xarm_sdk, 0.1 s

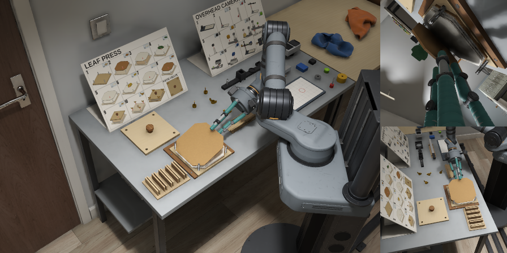R 376 -203 883, 66 66 -37, -26 -26 -93, 26. Base. Camera 376 953 2057, 6 -70 -71, -100 -9 1
arm.set_servo_cartesian([376.4, -202.8, 882.8, -111.6, 0.0, -44.8])
arm.set_gripper_position(170)
base.move(0.0, 0.0, 0.0)

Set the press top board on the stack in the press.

arm.set_servo_cartesian([376.4, -202.8, 882.3, -111.9, 0.0, -44.8])
base.move(-0.1, 0.0, 0.0)
